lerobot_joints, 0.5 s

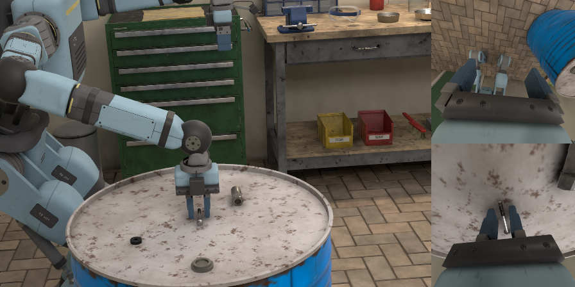R joints 102 84 -124 81 -85 69 -94, 480 -751 892, 0 0 -100, 100 -1 0, 24. L joints 95 5 -83 80 -86 98 -104, 585 -76 1124, 0 0 -100, 0 -100 0, 94. Torso joints 289. Camera 490 -2130 1559, 2 94 -35, 100 -5 -6
{"right_j1.pos": 102.4, "right_j2.pos": 84.4, "right_j3.pos": -123.6, "right_j4.pos": 81.1, "right_j5.pos": -85.3, "right_j6.pos": 69.3, "right_j7.pos": -94.2, "right_grip.pos": 26, "left_j1.pos": 94.9, "left_j2.pos": 5.2, "left_j3.pos": -83.4, "left_j4.pos": 80.4, "left_j5.pos": -86.4, "left_j6.pos": 97.7, "left_j7.pos": -104.1, "left_grip.pos": 100, "t1.pos": 288.7}

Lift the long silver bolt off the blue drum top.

{"right_j1.pos": 102.1, "right_j2.pos": 84.2, "right_j3.pos": -123.8, "right_j4.pos": 81.1, "right_j5.pos": -85.2, "right_j6.pos": 68.7, "right_j7.pos": -94.2, "right_grip.pos": 0, "left_j1.pos": 94.8, "left_j2.pos": 5.2, "left_j3.pos": -83.4, "left_j4.pos": 80.4, "left_j5.pos": -86.4, "left_j6.pos": 97.7, "left_j7.pos": -104.1, "left_grip.pos": 100, "t1.pos": 288.5}
